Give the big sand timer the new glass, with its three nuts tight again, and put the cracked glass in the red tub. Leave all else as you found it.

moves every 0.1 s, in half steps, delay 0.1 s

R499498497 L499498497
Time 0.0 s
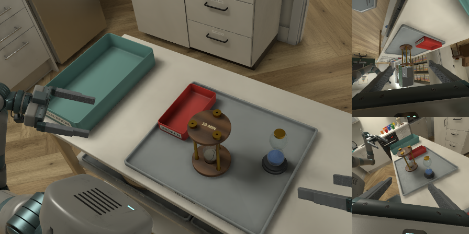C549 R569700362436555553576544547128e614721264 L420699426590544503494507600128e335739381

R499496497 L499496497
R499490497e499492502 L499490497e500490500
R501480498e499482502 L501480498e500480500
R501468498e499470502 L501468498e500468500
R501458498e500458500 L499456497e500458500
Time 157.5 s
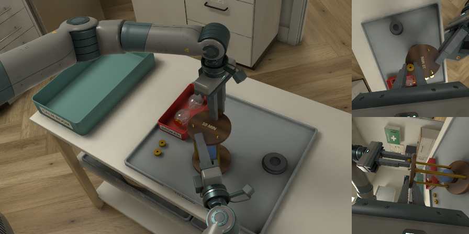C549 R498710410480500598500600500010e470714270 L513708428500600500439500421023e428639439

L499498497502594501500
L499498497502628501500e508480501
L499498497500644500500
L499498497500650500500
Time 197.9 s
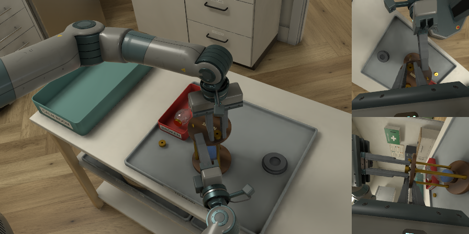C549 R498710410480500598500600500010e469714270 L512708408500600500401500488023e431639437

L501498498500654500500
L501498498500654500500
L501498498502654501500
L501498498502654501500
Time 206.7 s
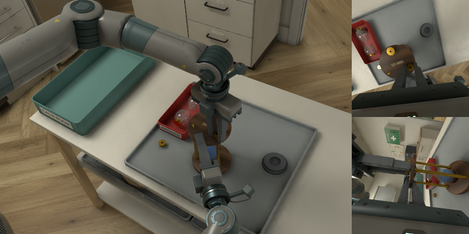C549 R498710410480500598500600500010e469714270 L512708408500600500565500424023e433627438

L499500497500646500500
L499498497500606500500
L499498497500560500500
hold
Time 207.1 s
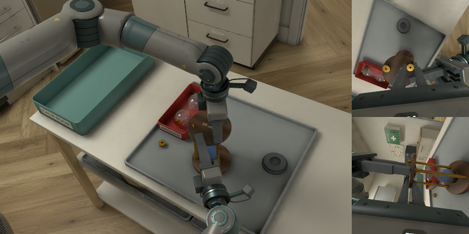C549 R498710410480500598500600500010e469714270 L512708408500600500498500400023e433626438

hold
hold
hold
L499498497500500500512
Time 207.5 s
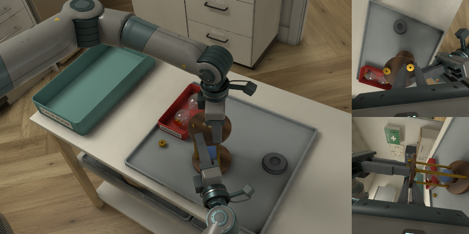C549 R498710410480500598500600500010e469714270 L512708408500600500492500400023e434626438

hold
hold
hold
L499498497500494500500
L499498497500454500500
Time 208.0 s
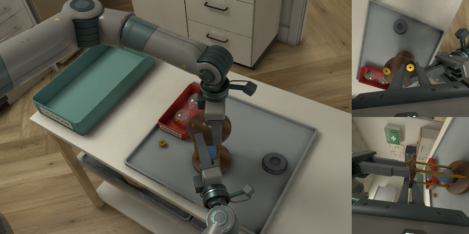C549 R498710410480500598500600500010e469714270 L512708408500600500492500400035e433626438

L499498497500408500500
L499498497500372500500e503504497
L499498497500356500500
L499498497500350500500
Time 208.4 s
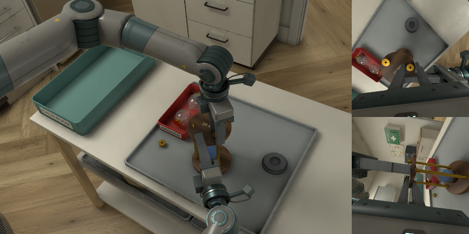C549 R498710410480500598500600500010e469714270 L512708408500600500539500408035e433627438

L499498497500346500500
L499498497500346500500
L498498499500346500500
L498498499500346500500
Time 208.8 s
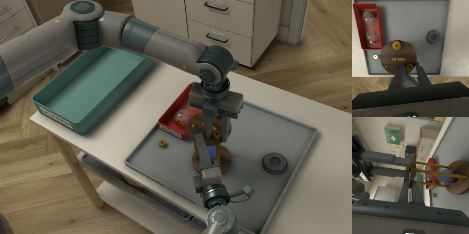C549 R498710410480500598500600500010e469714270 L512708408500600500595500468035e433628438

L498498499500346500500
L499498497500346500500
L499498497500346500500
L499498497500346500500
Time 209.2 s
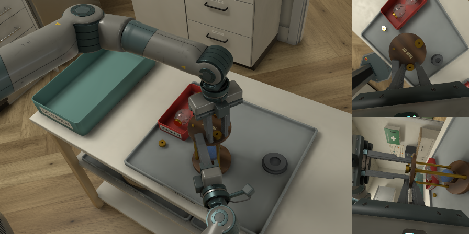C549 R498710410480500598500600500010e469714270 L512708408500600500587500550035e433630438

L499498497500346500500
L501496498501346498500e503508497
L499496497501346498500
L499498497500346500500
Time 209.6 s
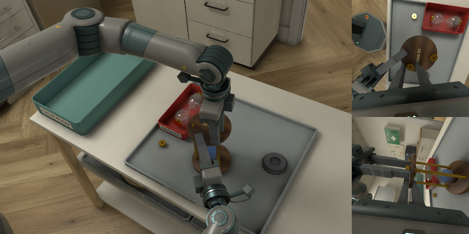C549 R498710410480500598500600500010e469714270 L512708408500600500520500598035e432632438

L499498497500346500500
L499498497500348500500
L499498497500348500500
L499498497500346500500
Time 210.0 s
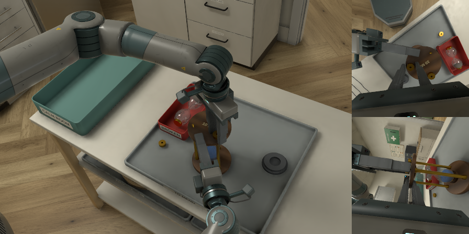C549 R498710410480500598500600500010e469714270 L512708408500600500440500580035e432634438

L499498497500346500500
L499498497500346500500
L499498497500346500500
L499498497500346500500
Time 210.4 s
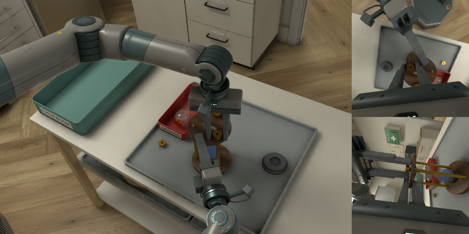C549 R498710410480500598500600500010e469714270 L512708408500600500400500509035e432638437

L499498497500354500500
L499498497500394500500
L499498497500438500481
hold
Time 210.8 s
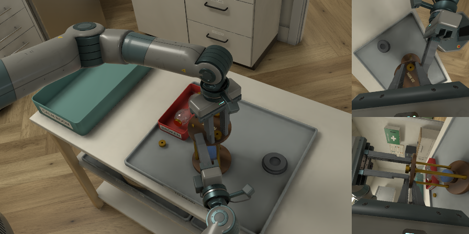C549 R498710410480500598500600500010e469714270 L512708408500600500420500440035e431641436

hold
hold
L499498497500508500500
L499498497500548500500
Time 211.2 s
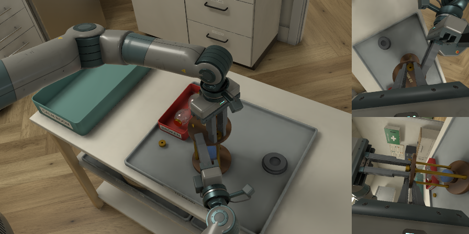C549 R498710410480500598500600500010e469714270 L512708408500600500424500435023e431642436

L499498497500594500500
L499498497502628501500e507474503
L499498497502644501500
L499498497502650501500
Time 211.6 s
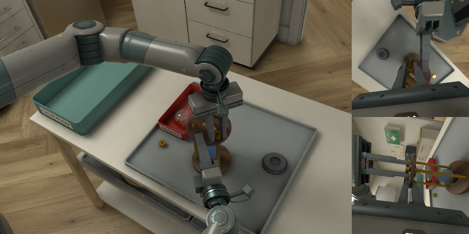C549 R498710410480500598500600500010e469714270 L512708408500600500402500478023e431640436

L501498498500652500500
L501498498500654500500
L501498498500654500500
L501498498500654500500
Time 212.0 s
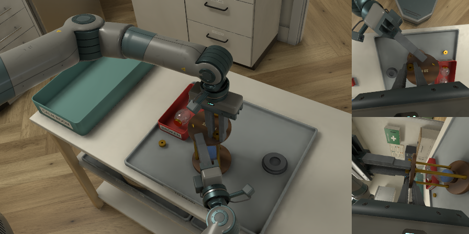C549 R498710410480500598500600500010e469714270 L512708408500600500419500558023e432636437

L501498498500654500500
L501498498500654500500
L501498498500654500500
L501498498500654500500
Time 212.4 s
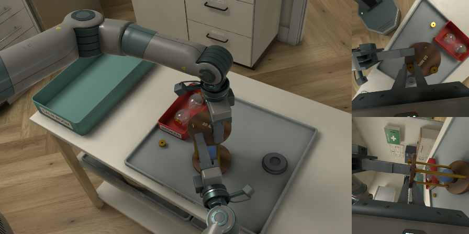C549 R498710410480500598500600500010e469714270 L511708408500600500490500599023e432633438

L501498498500654500500
L501498498500654500500
L501498498500654500500
L501498498500654500500
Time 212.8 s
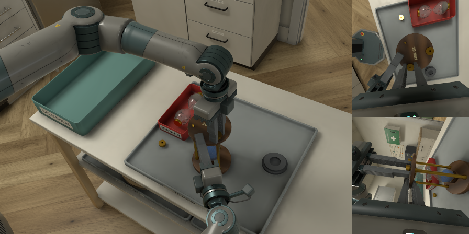C549 R498710410480500598500600500010e469714270 L511708408500600500568500574023e433631438

L501498498500654500500
L501498498500654500500e504484500
L499498497500654500500
L500498496500654500500
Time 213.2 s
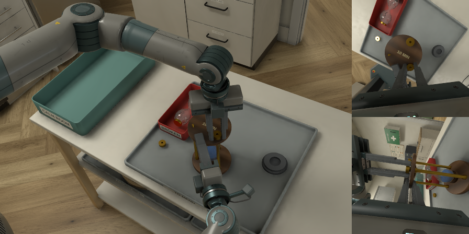C549 R498710410480500598500600500010e469714270 L512708408500600500600500498023e433629438

L499498497500654500500
L499498497500648500500
L499498497500612500500
L499498497500566500500
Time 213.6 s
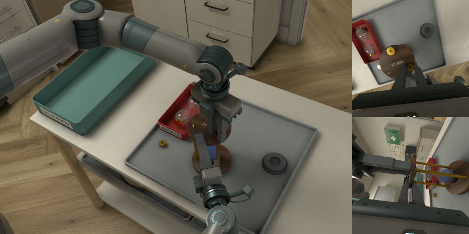C549 R498710410480500598500600500010e469714270 L512708408500600500566500425023e433627438

hold
hold
hold
hold
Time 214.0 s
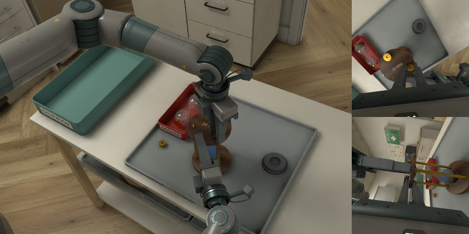C549 R498710410480500598500600500010e469714270 L512708408500600500551500414023e433627438

L499498497500500500512
hold
hold
hold
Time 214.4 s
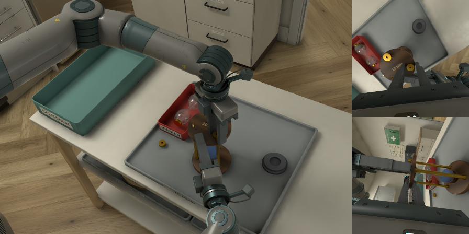C549 R498710410480500598500600500010e469714270 L512708408500600500551500414035e433627438

L499498497500494500500
L499498497500458500500
L499498497500412500500
L499498497501374498500
L499498497501354498500
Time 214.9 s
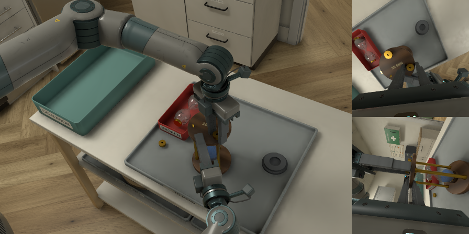C549 R498710410480500598500600500010e469714270 L512708408500600500565500424035e433627438

L499498497500348500500e501506498
L499498497500344500500
L499496497500344500500
L499496497500344500500
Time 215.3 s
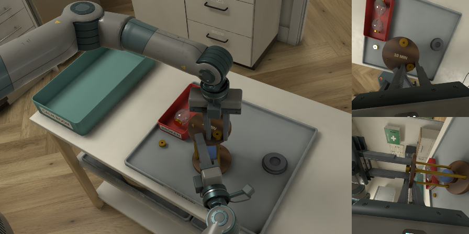C549 R498710410480500598500600500010e469714270 L512708408500600500600500496035e433628438

L498498499500344500500
L498498499500344500500
L499498497501344498500
L499498497501344498500
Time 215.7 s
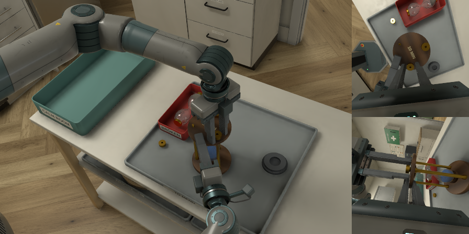C549 R498710410480500598500600500010e469714270 L512708408500600500569500573035e433630438

L499498497500344500500
L501496498500344500500
L499498497500344500500
L499498497500344500500
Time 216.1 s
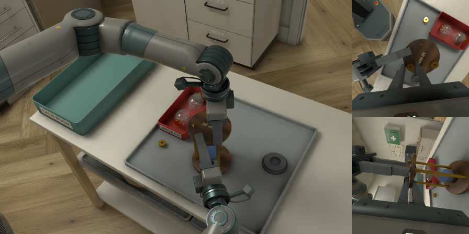C549 R498710410480500598500600500010e469714270 L512708408500600500490500599035e432633438

L499498497501344498500
L499498497501344498500
L498498499500344500500e502516494
L498498499500344500500
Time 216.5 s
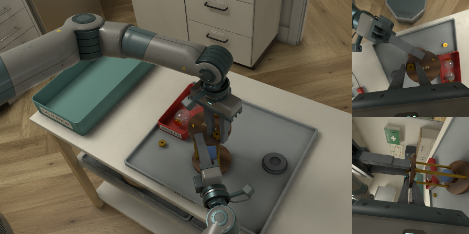C549 R498710410480500598500600500010e469714270 L512708408500600500418500557035e432636437

L501496498500346500500
L499498497500350500500
L499498497500388500500
L499500497500434500481
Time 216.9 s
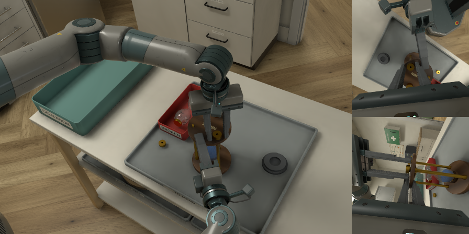C549 R498710410480500598500600500010e469714270 L512708408500600500403500476035e432639437

L499498497
hold
hold
L499498497500504500500
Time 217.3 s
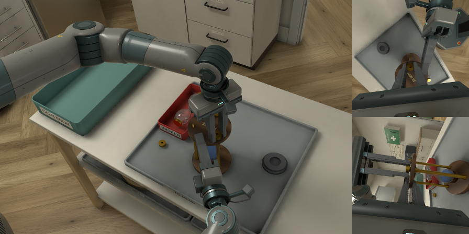C549 R498710410480500598500600500010e469714270 L512708408500600500414500450023e431640436

L499498497500542500500
L499498497500588500500
L499498497500626500500
L499498497502644501500
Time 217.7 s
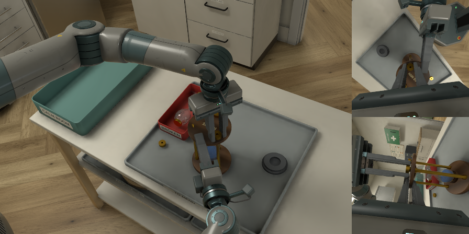C549 R498710410480500598500600500010e469714270 L512708408500600500406500466023e431640437

L499498497502650501500
L499498497502652501500
L501498498500652500500
L501498498500652500500
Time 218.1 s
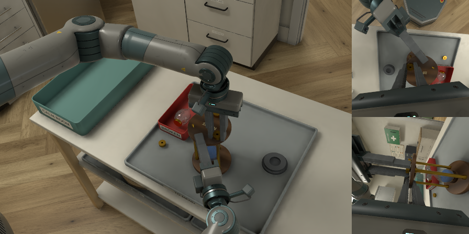C549 R498710410480500598500600500010e469714270 L512708408500600500410500544023e432637437

L501498498500654500500e508476501
L499498497500654500500
L501498498500654500500
L501498498500654500500
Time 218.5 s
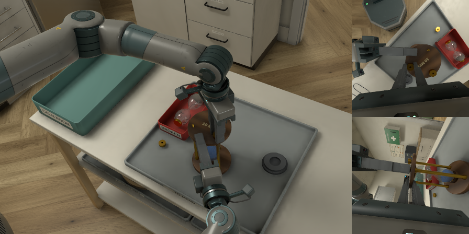C549 R498710410480500598500600500010e469714270 L512708408500600500473500596023e432633438

L501498498500654500500
L499498497500654500500
L499498497500652500500
L499498497500652500500
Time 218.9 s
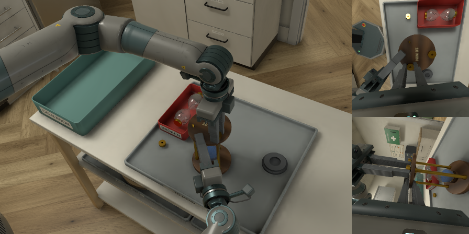C549 R498710410480500598500600500010e469714270 L512708408500600500554500584023e433631438

L499498497500654500500
L499498497500654500500
L499498497500654500500
L499498497500654500500
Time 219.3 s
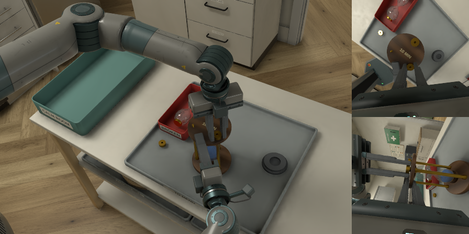C549 R498710410480500598500600500010e469714270 L512708408500600500599500516023e433629438

L499498497500654500500
L501498498500654500500
L499500497500654500500e505488498
L499500497500648500500
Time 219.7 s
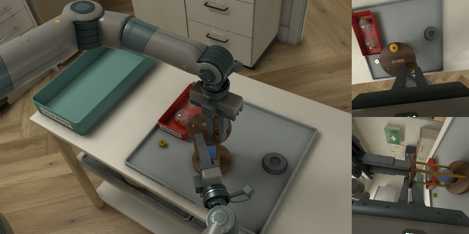C549 R498710410480500598500600500010e469714270 L512708408500600500578500437023e433627438

L499500497501612498500
L499498497501568498500
hold
L499498497500512500500
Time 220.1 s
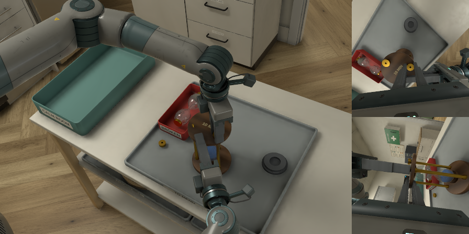C549 R498710410480500598500600500010e469713270 L512708408500600500523500403023e433626438

hold
hold
L499498497500502500512
hold
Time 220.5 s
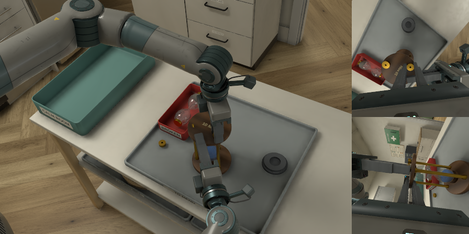C549 R498710410480500598499600500010e469713270 L512708408500600500519500402023e433626438

hold
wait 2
L499488497
L499476497500498500500
L496464500500480500500
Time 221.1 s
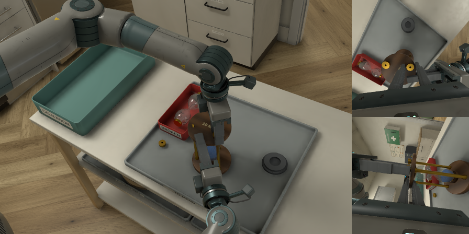C549 R498710410480500598499600500010e469713270 L512708408500600500518500402035e433625438

L487460506500456500500
L462468520500424500500
L434478539500400500500
L403488557500380500500
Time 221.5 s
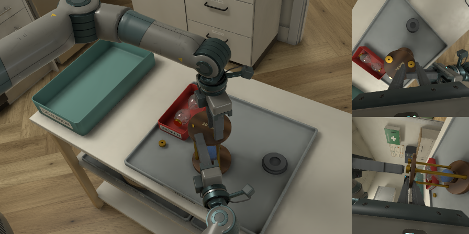C549 R498710410480500598499600500010e469713270 L510703409500600500537500407035e431623440

L383494571500368500500e384494556
L373498575500360500500
L370500577500358500500
L374504572500356500500
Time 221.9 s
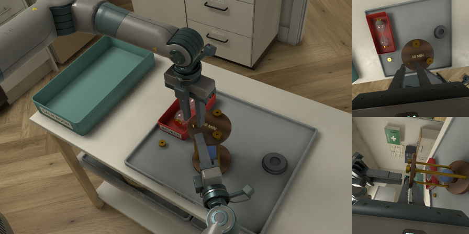C549 R498710410480500598500600500010e469714270 L493701419501600501587500451035e414622449

L382514568497356501500
L399530558497356501500
L416544547499356502500
L438558534500358500500e440526505
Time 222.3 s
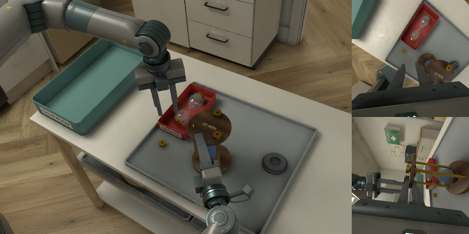C549 R498710410480500598500600500010e469714270 L474704431501600500596500528035e393624454

L455568523500358500500
L470582516500358500500
L481592510500356500500
L490602505500356500500
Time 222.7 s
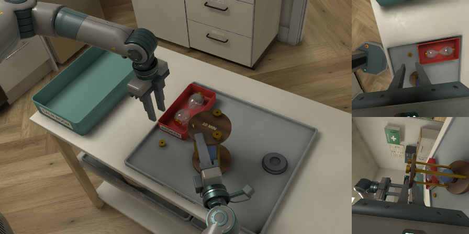C549 R498710410480500598500600500010e469714270 L466714436500600500548500588035e385629455

L496606500500356500500
L499606497500362500500e513562483
L499602497503368499500e517558483
L500590496503384499500
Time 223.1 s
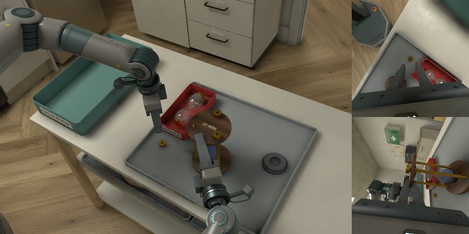C549 R498710410480500598500600500010e469714270 L465731437500600499471501596035e385638453

L499574497503402499500
L499554497501428498500
L499536497501450498500
L499520497500472500500
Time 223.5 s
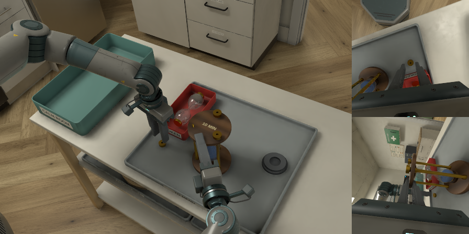C549 R498710410480500598500600500010e469714270 L465744437500600500424500565035e387646450

L499508497500486500500
hold
hold
hold
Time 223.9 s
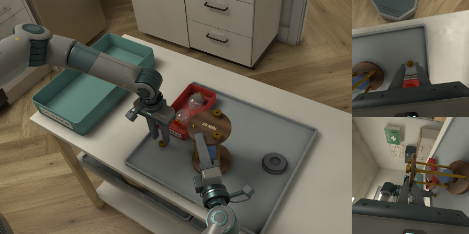C549 R498710410480500598500600500010e469714270 L465747437500600500416500555035e387648450

L499506497
L499518497
L499528497
L499530497
L499526497
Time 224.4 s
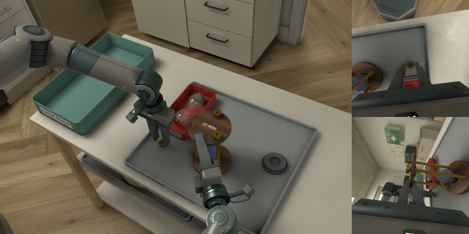C549 R498710410480500598500600500010e469714270 L465749437500600500416500554035e387649449

L499522497
hold
hold
hold
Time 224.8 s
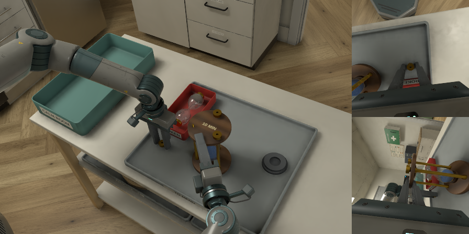C549 R498710410480500598500600500010e469714270 L465754437500600500416500555035e388651448

hold
L500498500500500500481
hold
hold
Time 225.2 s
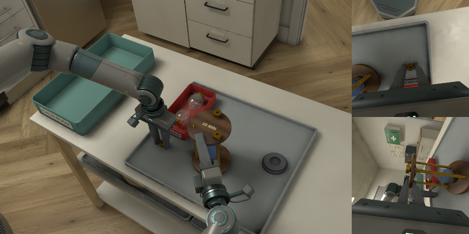C549 R498710410480500598500600500010e469714270 L465754437500600500416500555024e388651448

hold
L499498497
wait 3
L499486497
L499468497502498501500
L501438498502488501500
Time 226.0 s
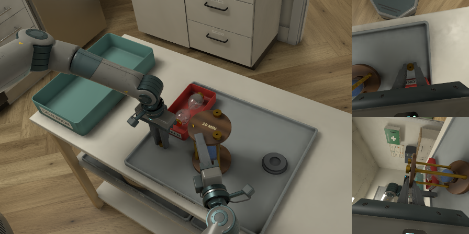C549 R498710410480500598500600500010e469714270 L464753437500600500416500555023e388651448

L499408497500478500500
L500380496500466500500
L499360497500456500500e481440521
L500348496500450500500e486436520
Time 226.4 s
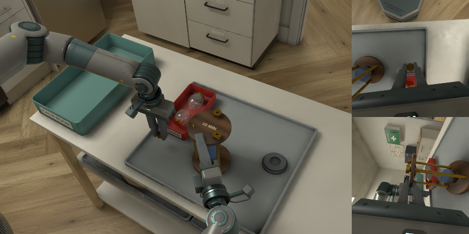C549 R498710410480500598500600500010e469714270 L465739437500600500410500543023e385646451

L501344496500448500500e491434518
L505344491499444502500
L516348487499440502500
L541364471499430502500
